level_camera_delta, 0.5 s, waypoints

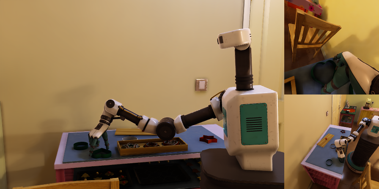R -216 498 1307, 0 100 0, -62 0 -78, 71, tips 15 -12 123, 15 105 124, 6 44 74, -10 40 66, -21 39 60. Base. Camera 532, 0 16 99, 100 0 0

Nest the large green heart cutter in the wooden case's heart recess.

R500503500500500500485t500510501i500490501m500500500r500500500l500500500 B500500500
